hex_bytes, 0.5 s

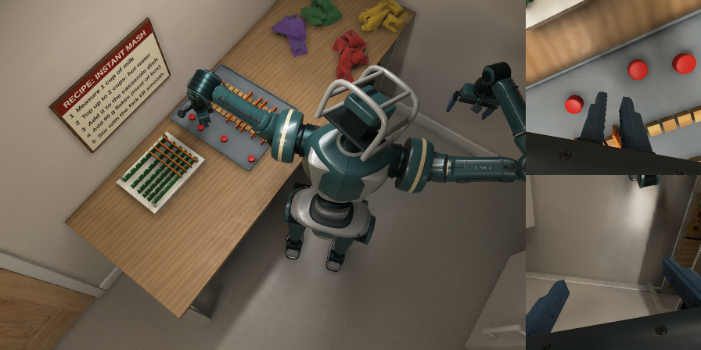R 672 1218 769, 0 100 0, -96 0 27, 110. L -294 1485 906, 0 100 -1, -29 1 96, 17. Base. Camera 2379, -3 91 40, 100 3 0

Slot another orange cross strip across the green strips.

8008008008008008000003D09C17FF7F8802394D92800800800
